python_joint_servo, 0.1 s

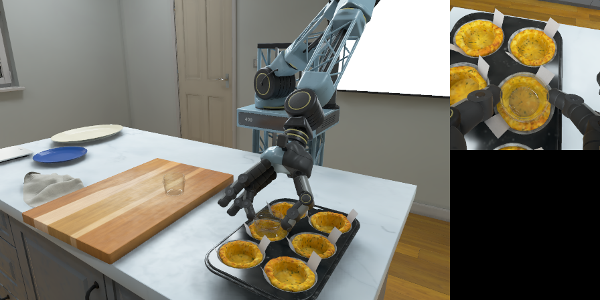R joints -69 49 -47 110 141 8 -10, 775 366 79, 71 6 -70, 11 -99 3, 58, tips 0 -42 176, 30 98 175, 0 39 178, -30 98 175. Torso joints 573. Camera 1339 657 428, -77 -56 -30, -58 81 -1
arm.servo_j([-1.211, 0.856, -0.824, 1.914, 2.452, 0.146, -0.171])
arm.gripper.move(0.058)
arm.move_thumb(0.000, -0.042, 0.176)
arm.move_index(0.030, 0.098, 0.175)
arm.move_middle(0.000, 0.039, 0.178)
arm.move_ring(-0.030, 0.098, 0.175)
torso.move(0.573)

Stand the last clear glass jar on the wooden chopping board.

arm.servo_j([-1.221, 0.858, -0.828, 1.917, 2.459, 0.144, -0.170])
arm.gripper.move(0.043)
arm.move_thumb(0.000, -0.032, 0.174)
arm.move_middle(0.000, 0.023, 0.175)
